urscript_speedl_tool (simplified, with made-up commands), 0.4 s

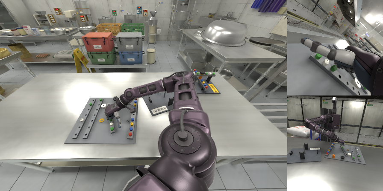R -193 495 305, -26 96 -12, -88 -29 -38, 4, tips 98 12 54, 16 26 66, 4 30 57, -8 31 49, -18 32 45. Base. Head -52 44. Camera 535, 0 70 72, 100 0 0

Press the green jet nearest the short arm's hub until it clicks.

speedl(in_tool([0.001, -0.003, 0.009, -0.06, 0.00, 0.00]), a=5)
rq_move(255)
set_thumb([0.008, 0.016, -0.030])
set_index([0.003, 0.009, -0.016])
set_middle([0.000, 0.003, -0.003])
set_ring([0.000, 0.000, 0.000])
set_little([0.000, 0.000, 0.000])
set_base([0.000, 0.000, 0.000])
set_head([0.00, 0.00])
